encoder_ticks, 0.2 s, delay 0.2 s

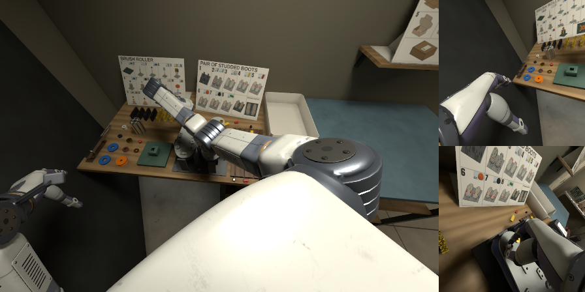R joints 55 0 -11 47 -27 -113 103, 659 -286 132, -1 0 -100, -27 -96 0, 4, tips 14 33 124, 16 58 125, 6 45 63, -10 43 56, -22 41 51. L joints 19 18 -10 135 12 -102 28, 497 197 253, 18 -9 -98, -98 -8 -18, 96, tips 15 12 123, 21 -106 124, 4 -106 125, -13 -107 122, -28 -104 102. Torso joints 817. Base. Head -40 54. Camera 106 -47 670, 45 -37 -81, -64 -77 0
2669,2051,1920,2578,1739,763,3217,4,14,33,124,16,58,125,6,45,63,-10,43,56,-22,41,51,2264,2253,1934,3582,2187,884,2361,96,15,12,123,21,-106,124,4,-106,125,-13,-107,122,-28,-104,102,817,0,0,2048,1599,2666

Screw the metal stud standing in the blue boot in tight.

2672,2050,1920,2577,1739,761,3217,0,16,38,123,16,54,124,6,45,62,-10,43,56,-21,41,51,2263,2254,1935,3582,2188,884,2361,96,15,12,123,21,-106,124,4,-106,125,-13,-107,122,-28,-104,102,817,0,0,2048,1599,2666
